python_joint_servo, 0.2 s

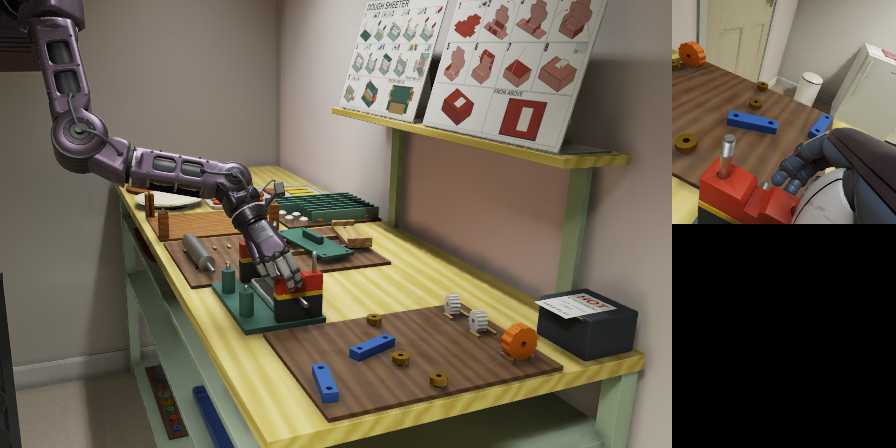R joints -22 27 44 75 -5 -57 103, 158 -638 91, 31 -22 -92, -60 -80 -1, 34, tips 12 15 104, 20 62 105, 5 61 105, -8 35 49, -18 34 45. Torso joints 932. Base. Camera -731 -1241 486, 84 48 -26, 51 -86 3
arm.servo_j([-0.376, 0.465, 0.764, 1.311, -0.084, -1.003, 1.798])
arm.gripper.move(0.034)
arm.move_thumb(0.012, 0.015, 0.104)
arm.move_index(0.020, 0.062, 0.105)
arm.move_middle(0.005, 0.061, 0.105)
arm.move_ring(-0.008, 0.035, 0.049)
arm.move_little(-0.018, 0.034, 0.045)
torso.move(0.932)
base.move(0.000, 0.000, 0.000)

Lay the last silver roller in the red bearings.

arm.move_thumb(0.012, 0.016, 0.105)
arm.move_index(0.020, 0.063, 0.106)
arm.move_middle(0.005, 0.062, 0.105)
arm.move_ring(-0.008, 0.035, 0.052)
arm.move_little(-0.018, 0.033, 0.047)
